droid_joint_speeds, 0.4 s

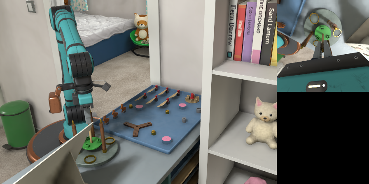R joints 40 5 97 0 78 94, 556 -415 930, 0 0 -100, 72 -69 0, 8. Camera 1266 -1148 1494, -49 76 -42, 85 52 -6

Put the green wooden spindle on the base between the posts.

[0.00, 0.00, 0.01, 0.00, -0.02, 0.00, 0.83]
